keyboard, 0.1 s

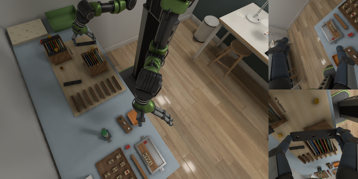R -275 738 680, 5 100 -4, 97 -4 24, 119, tips 0 -68 145, 12 69 146, -12 68 146. L 148 598 111, 52 71 -46, -81 59 0, 126, tips 0 75 145, 12 -74 147, -12 -74 147. Base. Camera 917, 9 91 41, 100 -9 0

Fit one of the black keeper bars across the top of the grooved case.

R> d4 s5 i1 q4 j1 x15
